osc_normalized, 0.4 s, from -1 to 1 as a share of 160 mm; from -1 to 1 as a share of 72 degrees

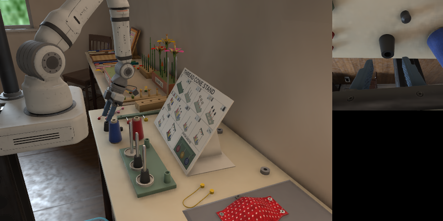R 262 184 69, -43 -8 -90, 17 -99 1, 50. Base. Camera 156 -894 576, 31 86 -41, 94 -34 1

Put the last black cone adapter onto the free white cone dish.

[0.008, 0.000, -0.186, 0.000, 0.000, 0.000, 0.09, 0.000, 0.000, 0.000]
